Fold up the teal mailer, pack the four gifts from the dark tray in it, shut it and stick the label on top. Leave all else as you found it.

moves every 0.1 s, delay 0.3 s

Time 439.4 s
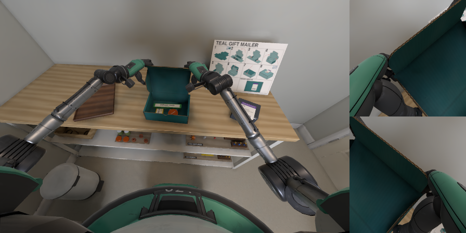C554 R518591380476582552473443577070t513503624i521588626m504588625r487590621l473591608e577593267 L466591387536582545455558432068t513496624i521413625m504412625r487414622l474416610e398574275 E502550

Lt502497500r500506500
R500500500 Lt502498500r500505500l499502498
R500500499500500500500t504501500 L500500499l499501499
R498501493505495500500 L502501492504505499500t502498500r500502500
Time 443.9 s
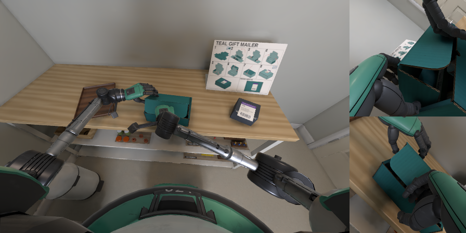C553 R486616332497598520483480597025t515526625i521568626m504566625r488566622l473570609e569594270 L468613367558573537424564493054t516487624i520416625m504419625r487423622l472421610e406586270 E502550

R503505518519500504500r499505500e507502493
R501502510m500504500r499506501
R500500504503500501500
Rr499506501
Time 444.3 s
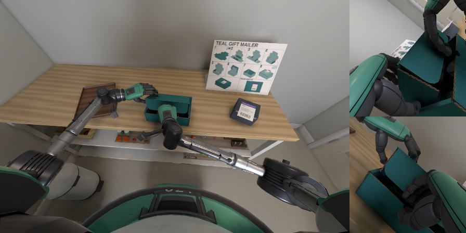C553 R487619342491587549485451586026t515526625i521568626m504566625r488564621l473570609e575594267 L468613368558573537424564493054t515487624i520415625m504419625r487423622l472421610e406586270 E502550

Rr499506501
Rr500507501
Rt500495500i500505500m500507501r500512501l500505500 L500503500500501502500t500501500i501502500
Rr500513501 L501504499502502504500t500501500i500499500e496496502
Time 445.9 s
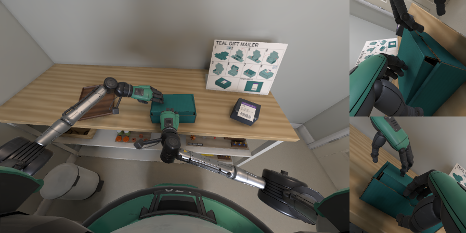C554 R492618330497588547503453588037t515521625i521573626m504574625r487580622l473575609e574598259 L469617365523587543403518516078t516498624i520401624m504409625r487408622l472408608e401577275 E502550

R571495512483516501500e524495496 L499507501i501506501
R572497512484502501500r500499500e543488490 L500508501
R572500510487489502500e560479481 L500500501i500507501
R572502509489480502500 L501486501501501501500
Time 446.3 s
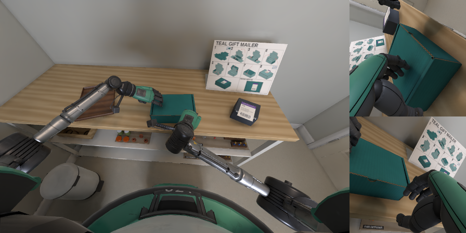C553 R517614327508597524541474587036t515521625i521573626m504573625r487574621l473575609e573600255 L467619365513588545402505518077t515498624i524402625m504409625r487408622l472407608e400575278 E502550

R570504508496480500500 L499475503498498503500i500507501
R568504506506487497500 L495473506491492505500i498501500
R560507503517498494500 L489480510484486507500
R549508501525507491500 L484489515480482508500i498499499
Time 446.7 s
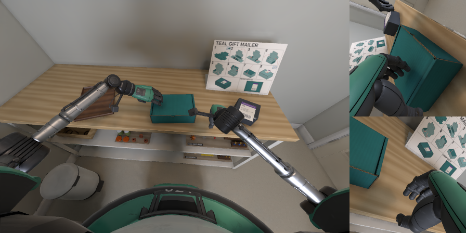C554 R547614331504600508525492596036t515521625i521573626m504573625r487573621l473575609e596592247 L467616365514588545402505519074t515498624i524408626m504409625r487408622l472407608e399575277 E502550

R539510501529514490500 L482493517477481509500
R534511501531517490500 L482494516477481509500
R531511501531518491500e473525472 L488494512483486507500
R529511500531518491500e469527482 L495497505
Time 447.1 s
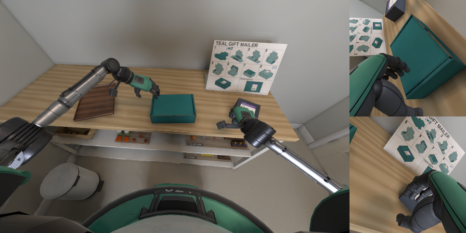C553 R571617333514593533522465591036t515521625i521573626m504573625r487573621l473575609e613577230 L461609369497597524400497497074t515498624i522409625m504409625r487408622l472407608e402569285 E502550

R520509499524514493500
R507504499513507496500
L500500500500500500500
L500500500
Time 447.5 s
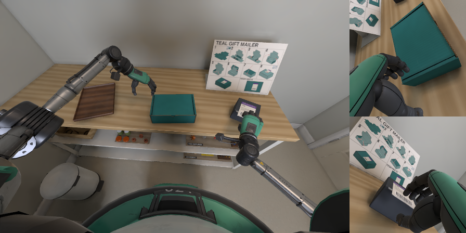C554 R586620334538567564533426558036t515521625i521573626m504573625r487573621l473575609e602587217 L457607372487599503402488483074t515498624i521408625m504409625r487408622l472407608e409564293 E502550

Rt500501500i500498500
R504500506t500506500i500494500m500495500r500495500l500496500
R511499516i500494500
R514499521t500505500i500494500m500495500r500495500l500496500
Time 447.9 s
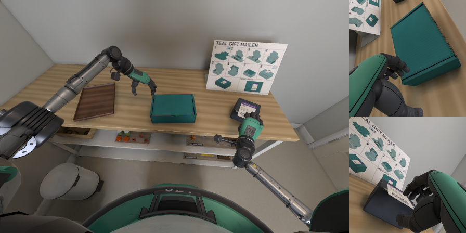C554 R587620334540564565534423554036t515521625i521573626m504573625r487573621l473575609e600588217 L457607372487599503402488483074t515498624i521408625m504409625r487408622l472407608e409564293 E502550

R512498519t500505500i500494500m500495500r500495500l500495500
R507498512t500505500i500494500m500495500r500495500l500495500
R503498504500499500500t500505500i500493500m500495500r500495500l500495500
R500499500t500505500i500493500m500495500r500495500l500495500
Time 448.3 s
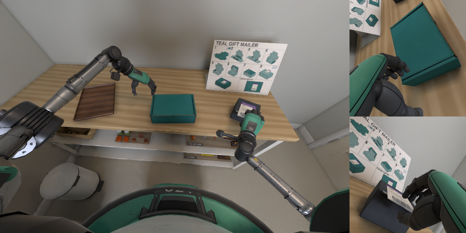C554 R591620341540564565534423554025t515527625i521566626m504567625r487568621l473571609e601589220 L457607372487599503402488483074t515498624i521408625m504409625r487408622l472407608e409564293 E502550

Rt500505500i500493500m500495500r500495500l500495500
Rt500505500i500493500m499495500r500495500l500494500
Rt500505500i500493499m499495500r500495500l500494500
Rt500505500i500495499m500495500r500495500l500494500
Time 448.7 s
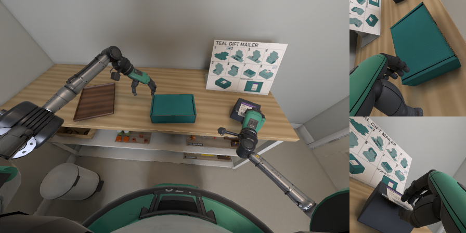C554 R592620343540564566533423555012t515533625i521558626m505561625r487562622l473564609e601589222 L457607372487599503402488483074t515498624i521408625m504409625r487408622l472407608e409564293 E502550

Ri500497499m500495500r500495500l500494500
Rt500500499m500495500r500495500l500495500
Rt500505498i499495498m500500499r500493500l500493500
Rt501511496i499492497m500499498
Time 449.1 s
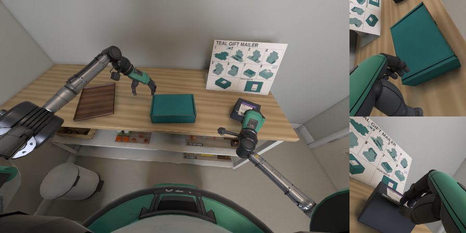C554 R592620343540564566533423555002t515537625i521553626m504555625r487556622l473557610e601589222 L457607372487599503402488483074t515498624i521408625m504409625r487408622l472407608e409564293 E502550

Rt501516494i499490496m501499498
R501496501t502515495m500498499r501496498
R502490504r501495498
R504484506m500498499
